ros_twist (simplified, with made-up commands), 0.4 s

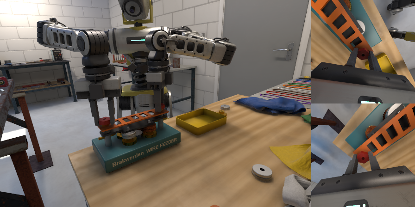R 546 -94 127, 0 0 -100, -5 100 0, 32. L 450 69 127, 0 -1 -100, -95 31 0, 32. Base. Camera 1008 39 327, -95 3 -32, 5 100 -5

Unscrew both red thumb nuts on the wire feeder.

right_twist: {linear: {x: -0.002, y: 0.001, z: 0.000}, angular: {x: -0.02, y: 0.00, z: 0.30}}
right_gripper: {position: 0.000}
left_twist: {linear: {x: 0.000, y: 0.000, z: -0.001}, angular: {x: 0.00, y: 0.00, z: 0.29}}
left_gripper: {position: 0.001}
cmd_vel: {linear: {x: 0.000, y: 0.000}, angular: {z: 0.000}}
